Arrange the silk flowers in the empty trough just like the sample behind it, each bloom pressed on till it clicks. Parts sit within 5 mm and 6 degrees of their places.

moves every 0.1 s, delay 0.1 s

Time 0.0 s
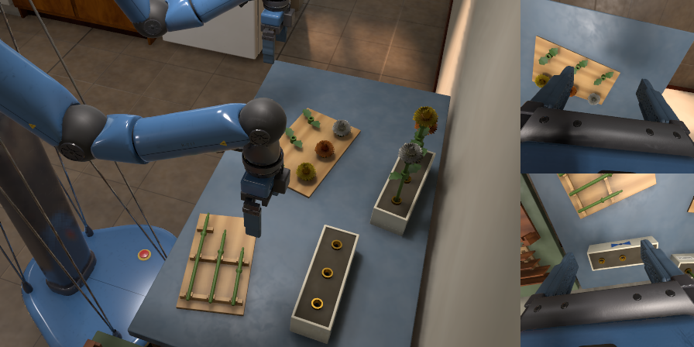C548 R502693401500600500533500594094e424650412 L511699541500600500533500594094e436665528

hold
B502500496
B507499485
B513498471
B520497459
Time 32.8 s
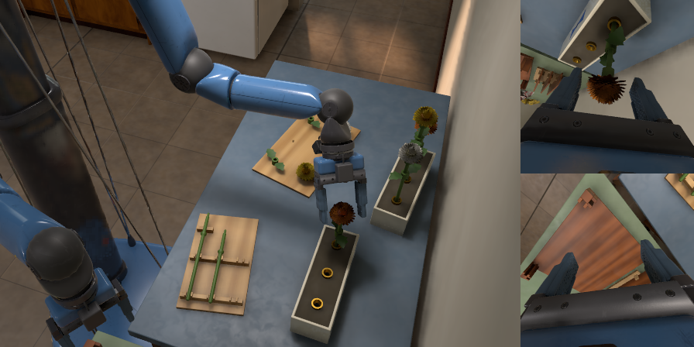C548 R432709348505600496580499560094e371672402 L544715414510581442598500518072e464667477

L499494504
L498488507
L493483513500501500500
L486481519501502499460
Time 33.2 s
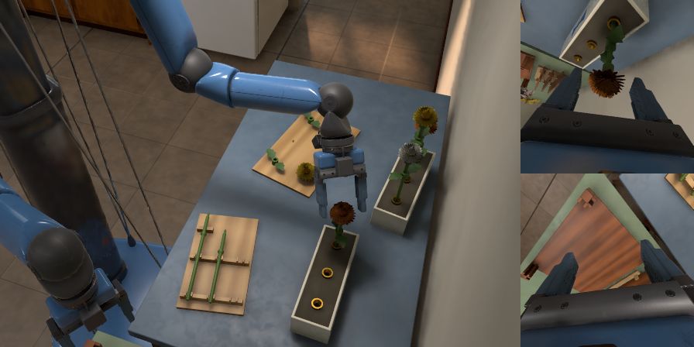C548 R432709348505600496580499560094e371672402 L544711416510581442598500518072e463667478

L473489521501503499460
L460500520501504499460
L451515514502505499500
L447526508502506499460
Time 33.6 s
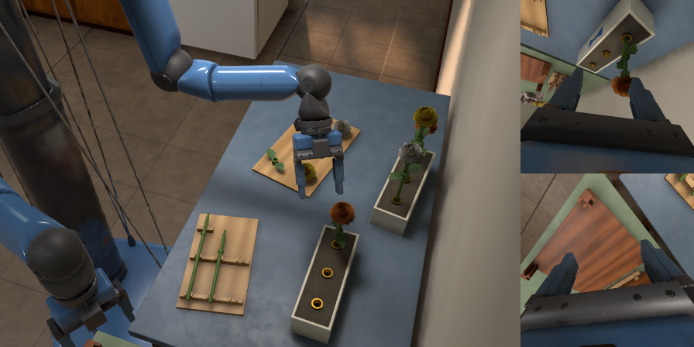C548 R432709348505600496580499560094e371672402 L527710425509582444599498512054e447671485

L446532503502506500472
L446534501502507500500
L446534502502508500500
L446534503503508501500
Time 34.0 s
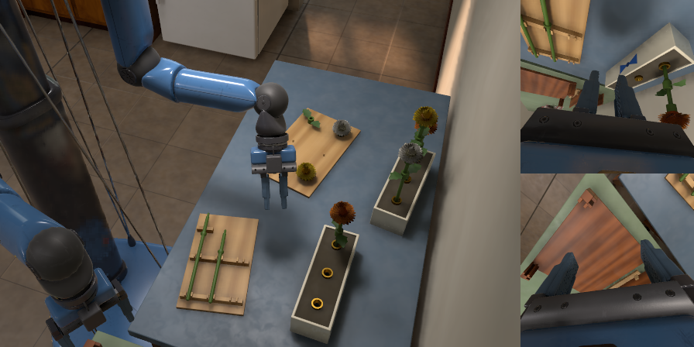C548 R432709348505600496580499560094e371672402 L506723426504584445600497503026e433672490

L447534503503509502500
L450533502503509502500
L461532502502507501500
L474531501501505501500
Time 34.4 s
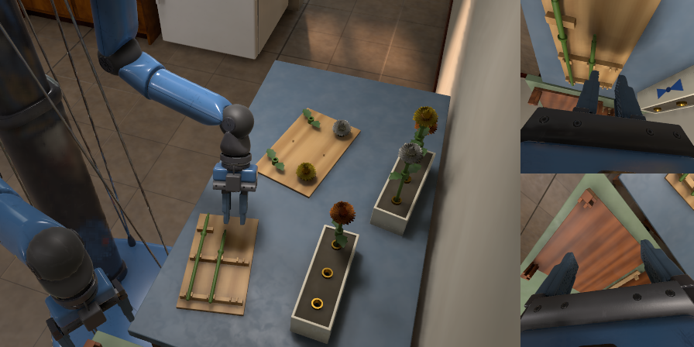C548 R432709348505600496580499560094e371672402 L484738427496586449599499490026e421671498

L487524500
L496515500
L500507500
hold
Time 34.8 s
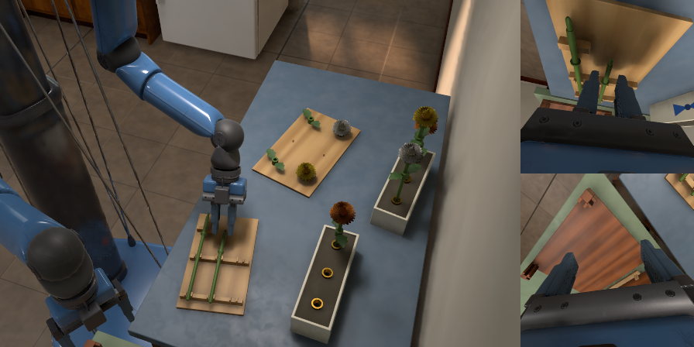C548 R432709348505600496580499560094e371672402 L479747427493586450599500487026e420670500

hold
hold
L500506500
L500513499
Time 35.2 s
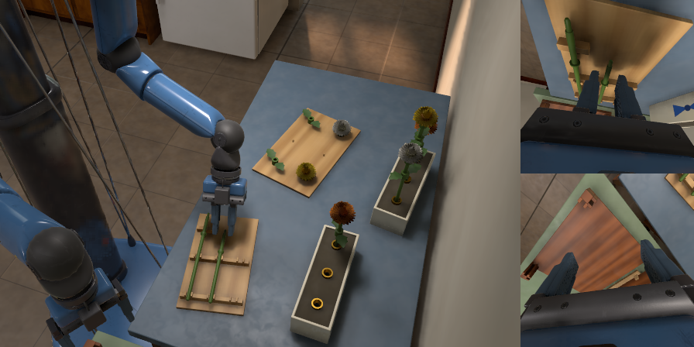C548 R432709348505600496580499560094e371672402 L479747427493586450599500487026e420670500

L500515499
L500513500
L500508500
hold
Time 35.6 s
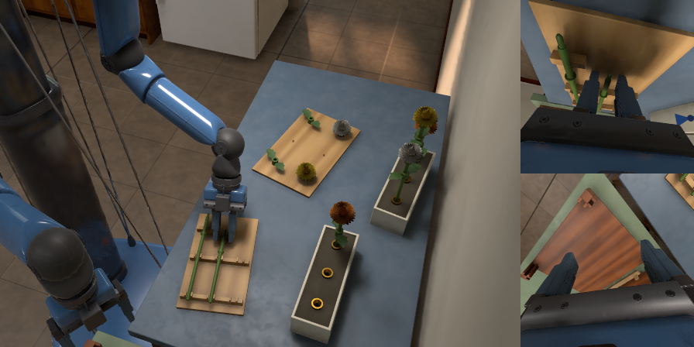C548 R432709348505600496580499560094e371672402 L479753427493586450599500487026e422671498

hold
hold
L500500501500500500474
hold
hold
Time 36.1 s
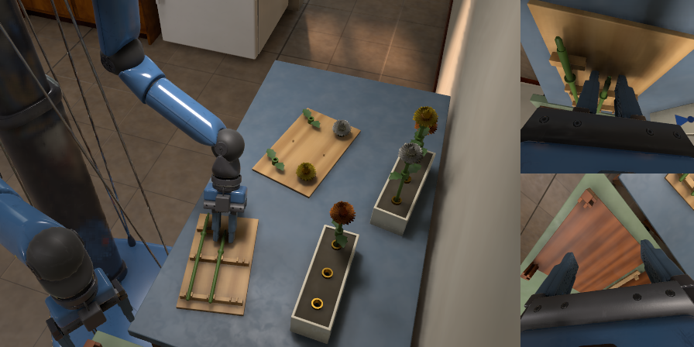C548 R432709348505600496580499560094e371672402 L479754427493586450599500487026e422671498

hold
hold
hold
L500497500
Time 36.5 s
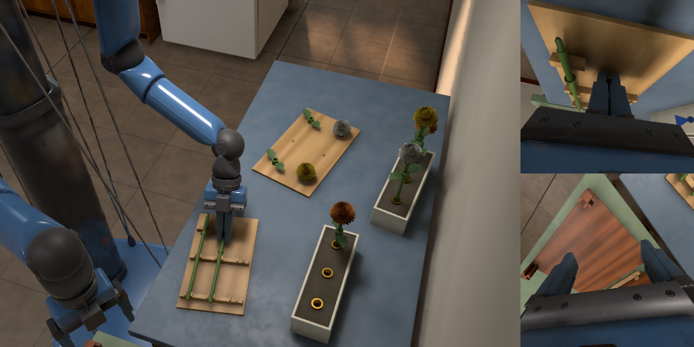C548 R432709348505600496580499560094e371672402 L479754427493586450599500487007e422671498

L500492500
L500485499501500499500
L502476497502501498500
L507470493505505496500
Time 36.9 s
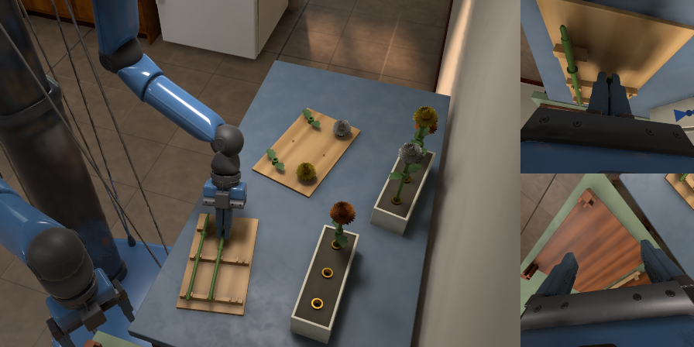C548 R432709348505600496580499560094e371672402 L479749427494587451599499487007e421670499

L514469487510509491500
L520469481514512487500
L525470476517514484500
L528471474519515483500
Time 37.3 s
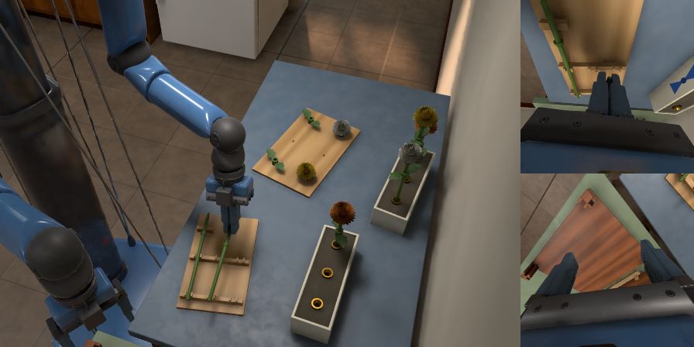C548 R432709348505600495580499560094e371672402 L486735421502594467595487471007e426671498

L528472474519516482500
L527472474519516482500
L527470474519516482500
L528468474519516482500
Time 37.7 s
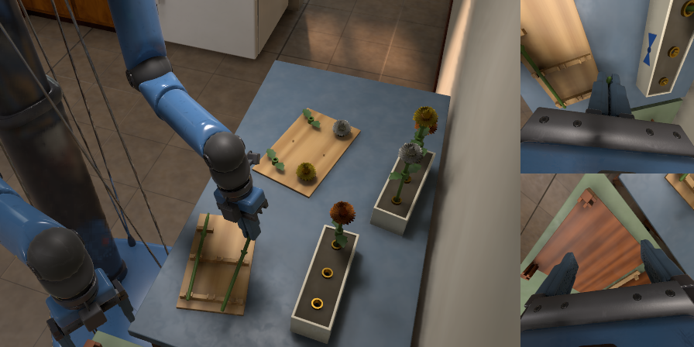C548 R432709348505600496580499560094e371672402 L498723409524597492579476444007e440672483

L528466473519516481500
L529463472519516481500
L529462472518516481500
L529465472518516481500
